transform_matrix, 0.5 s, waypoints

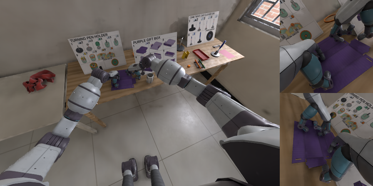R 760 -42 15, 3 6 -100, 57 82 7, 30, tips 24 24 134, 25 93 135, 8 55 93. L 731 100 1, -3 -17 -98, -98 18 0, 28, tips 24 -25 134, 24 -92 135, 8 -54 93. Base. Camera 170 -11 670, 53 -8 -85, -16 -99 0
right matrix: -0.821 0.570 0.035 0.760 0.571 0.819 0.057 -0.042 0.004 0.067 -0.998 0.015; gripper: 0.030; thumb: 0.024 0.024 0.134; index: 0.025 0.093 0.135; middle: 0.008 0.055 0.093
left matrix: -0.176 -0.984 -0.029 0.731 -0.968 0.178 -0.174 0.100 0.176 -0.003 -0.984 0.001; gripper: 0.028; thumb: 0.024 -0.025 0.134; index: 0.024 -0.092 0.135; middle: 0.008 -0.054 0.093
base: 0.000 0.000 0.000

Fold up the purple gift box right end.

right matrix: -0.818 0.574 0.033 0.761 0.575 0.816 0.058 -0.049 0.006 0.067 -0.998 0.003; gripper: 0.029; thumb: 0.024 0.024 0.133; middle: 0.009 0.055 0.093
left matrix: -0.177 -0.984 -0.039 0.730 -0.968 0.181 -0.173 0.099 0.177 0.007 -0.984 -0.010; gripper: 0.034; thumb: 0.025 -0.022 0.136; index: 0.023 -0.097 0.137; middle: 0.009 -0.054 0.093
